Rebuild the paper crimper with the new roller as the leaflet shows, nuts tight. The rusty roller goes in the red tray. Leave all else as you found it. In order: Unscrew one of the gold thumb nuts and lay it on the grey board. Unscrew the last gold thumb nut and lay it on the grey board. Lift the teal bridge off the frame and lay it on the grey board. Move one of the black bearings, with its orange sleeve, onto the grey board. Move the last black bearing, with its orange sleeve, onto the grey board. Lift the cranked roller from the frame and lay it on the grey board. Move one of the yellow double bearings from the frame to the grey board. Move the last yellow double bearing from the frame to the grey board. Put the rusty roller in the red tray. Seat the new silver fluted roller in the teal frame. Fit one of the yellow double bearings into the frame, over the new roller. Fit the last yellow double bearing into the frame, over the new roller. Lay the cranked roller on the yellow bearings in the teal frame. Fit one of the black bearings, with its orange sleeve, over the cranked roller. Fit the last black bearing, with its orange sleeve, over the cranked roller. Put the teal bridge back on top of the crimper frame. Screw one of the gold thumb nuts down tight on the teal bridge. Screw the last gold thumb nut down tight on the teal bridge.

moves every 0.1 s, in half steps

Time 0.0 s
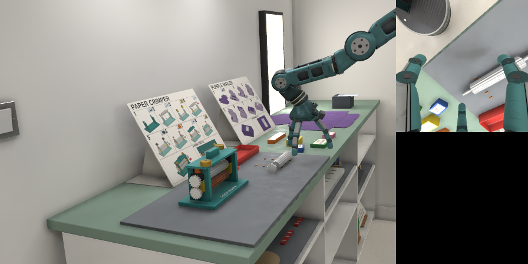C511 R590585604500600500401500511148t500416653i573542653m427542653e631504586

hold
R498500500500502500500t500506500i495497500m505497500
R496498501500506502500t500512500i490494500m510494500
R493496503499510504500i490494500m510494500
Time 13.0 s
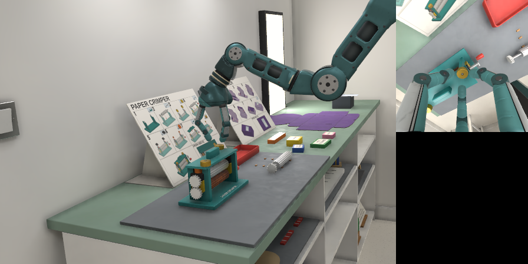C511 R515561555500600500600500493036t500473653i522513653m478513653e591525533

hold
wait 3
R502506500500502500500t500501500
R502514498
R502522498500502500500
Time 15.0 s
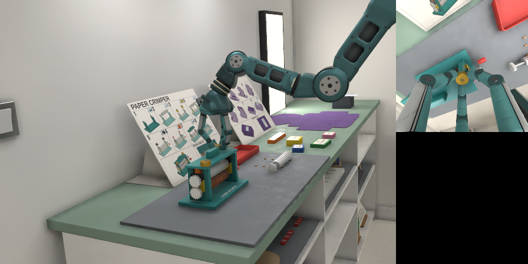C511 R515567555500600500599500514022t500481653i517510653m483510653e592526533

R502502500500392500500t500522487i472484480m527484481
R500500500500386500500t500522487i472484480m527485481
R502498500498384500500t500523487i471483479m528484480
R502498500498384500500i471483479m529484479
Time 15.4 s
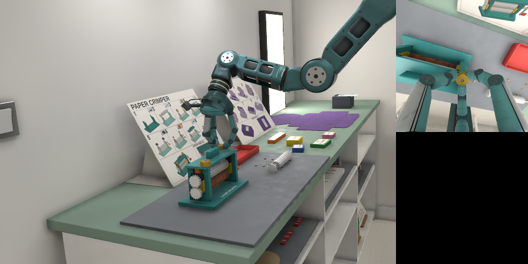C511 R515567555500600501560500580020t500482651i517510652m484509652e586520540

R500498502498386500500
R500498502500392500500t500517491i477487485m523487486
R500498500500428500500t500506497i492495496m508495496
R500498502498476500500t500499500i501500500m499500500
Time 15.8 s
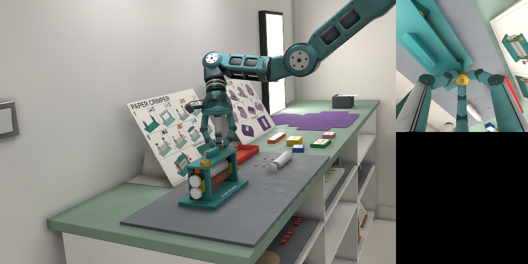C511 R515567555499600500504500600021t500482651i517510652m483510652e576509545

R500498502500538498500t500499500
R500500502500586498500t500499500i501501500m499501500
R500500500500612500500t500499500i502501500m499501500
R502500500500616502500t500499499
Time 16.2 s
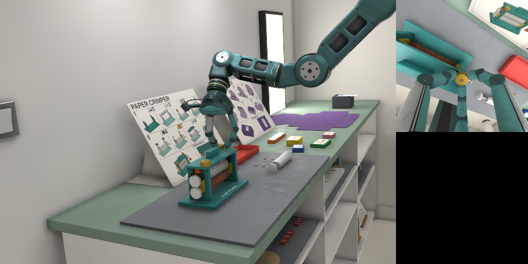C511 R515567555500600500558500581027t500479652i519511652m481511652e583516542

R500500498500616500500
R500500498500614500500
R500500498502614500500
R500500498502608500500
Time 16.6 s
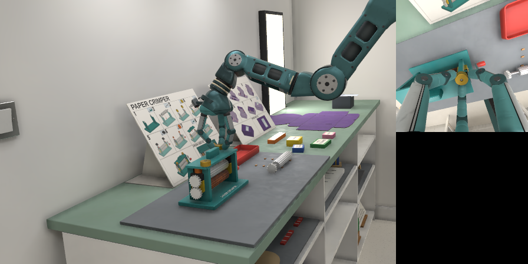C511 R515567555500600500599499513028t500478651i520512652m481511652e591525535

R498500498500570502500
R498500500500528502500t500501500
Rm499500500
Rt500499501
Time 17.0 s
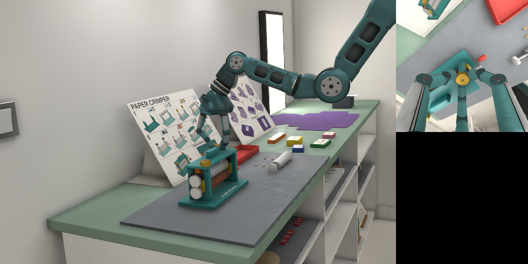C511 R515567555500600500600500491028t500479651i520512652m481511652e593527532

hold
hold
R502500498500498500500i499499500m501499500
R502500498500490500500t500503499i495497498m505497498
R502500500500452498500t500501500i498499500m502499500
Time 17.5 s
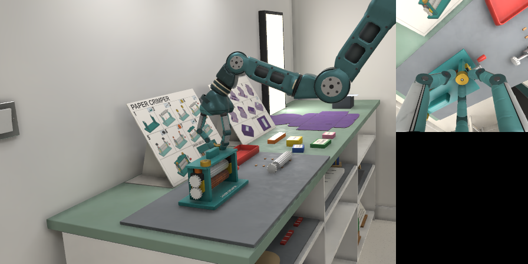C511 R515567555500600500600500494027t500478652i519511652m481511652e593527533

R500500500500414498500t500502500i497498499m503498499
R500500500500392500500t500505498i493496497m506497497
R498500502498386502500t500509496i488493494m511494494
R498500502498386500500t500510495i487493493m512493494
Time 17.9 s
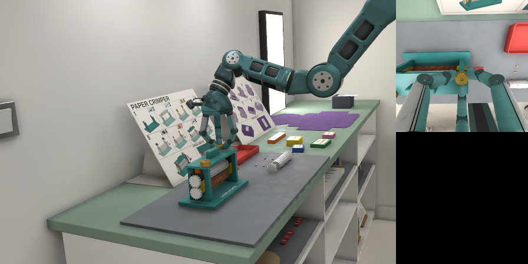C511 R515567555500600501581499559023t500479652i517510652m484509651e588522539

R498498500500386500500i489493494m511494495
R498498500500386500500
R498498500498394500500t500507497i492495496m508495496
R498498498498430500500t500502499i497498499m503498499
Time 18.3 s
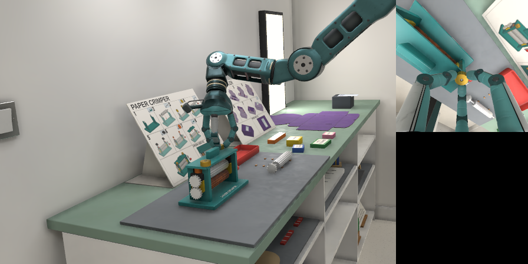C511 R515567555500600501514499599022t500480651i516509651m484509651e577510544

R500498498498478502500t500499500i501500500m499500500
R500498498500538500500t500499500i501501500
R500500500502586500500t500499500
R500500498502612500500
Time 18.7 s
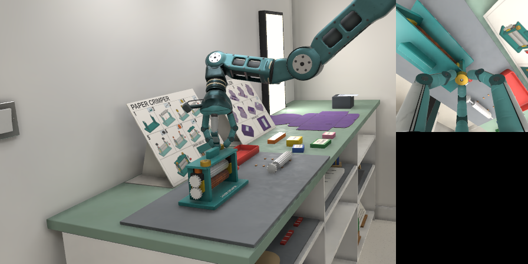C511 R515567555500600500530500595026t500478651i518510652m482511652e580513544

R500500498500616500500
R500500498500616502500
R500500500500616502500t500501500
R500500500500614500500
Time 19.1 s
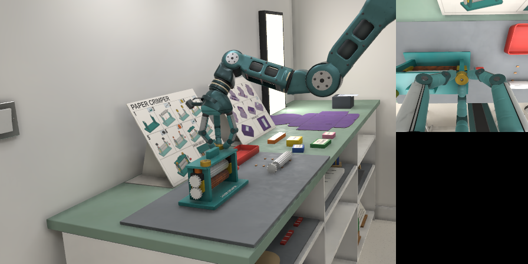C511 R515567555500600500591500542026t500478652i518511652m482510651e590524537

R500500498502608500500t500498501i499499501m498501501
R498500498502568502500t500501500i498499500m502499500
R498500500502518500500t500505498i493496497m508496497
R500502500500458498500t500510496i487493493m513493494
